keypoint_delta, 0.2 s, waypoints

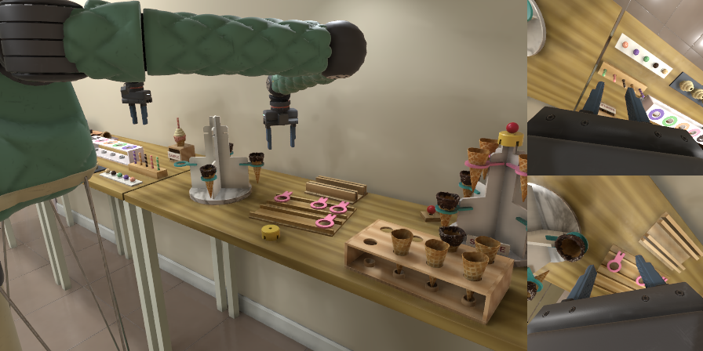R 44 369 1355, -1 100 0, 98 1 21, 70. L -506 312 1588, 0 100 -1, -92 0 39, 39. Base. Camera 555, -1 33 94, 100 4 0

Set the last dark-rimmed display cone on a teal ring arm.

R537503447499499500499500500 L501500500499500499499500499 B500500500
